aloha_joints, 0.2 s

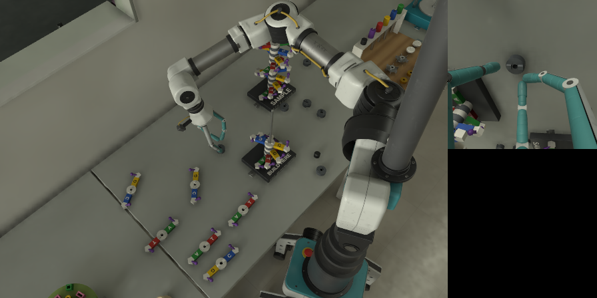R joints 100 39 -112 84 -79 88 -73, 513 -205 804, -27 -13 -95, 42 -91 0, 28, tips 0 -47 200, 6 4 200, -6 3 200. Torso joints 288. Base. Camera 152 492 1936, 24 -49 -84, -93 -37 -6
[1.740, 0.682, -1.958, 1.463, -1.378, 1.537, -1.269, 0.16, 0.000, -0.047, 0.200, 0.006, 0.004, 0.200, -0.006, 0.003, 0.200, 0.288, 0.000, 0.000, 0.000]

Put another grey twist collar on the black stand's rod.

[1.715, 0.680, -1.961, 1.453, -1.390, 1.513, -1.282, 0.15, 0.000, -0.046, 0.199, 0.006, 0.004, 0.200, -0.005, 0.003, 0.200, 0.288, 0.000, 0.000, 0.000]
